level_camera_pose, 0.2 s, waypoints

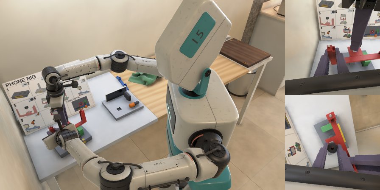R -373 783 747, -1 100 0, 19 0 -98, 29. L -414 793 677, -57 55 61, 72 -1 69, 19. Base. Camera 954, 0 64 77, 100 0 0
R407696437499600500519500402029 L397698419443555561572499569019 B500500500

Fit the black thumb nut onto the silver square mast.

R407696437499600500519500402000 L397699419443555561572499569000
